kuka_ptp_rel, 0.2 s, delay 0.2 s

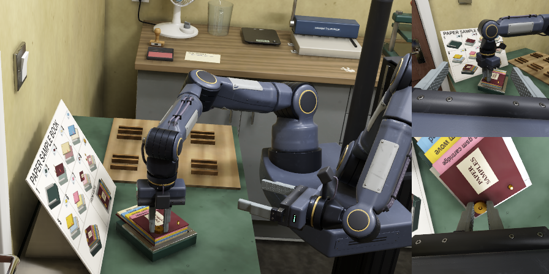R joints -15 82 55 48 -70 88 156, 552 129 76, -1 0 -100, -99 15 1, 21. L joints 52 11 -1 116 72 84 33, 405 327 270, 69 -72 -7, -72 -68 -9, 110. Torso joints 535. Base. Camera 920 1366 966, -32 -84 -44, -95 31 9

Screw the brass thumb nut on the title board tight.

R: PTP_REL {A1 -0.10, A2 0.16, A3 0.00, A4 -0.24, A5 -0.05, A6 0.03, A7 -2.07}
R: GRIP(30.4)
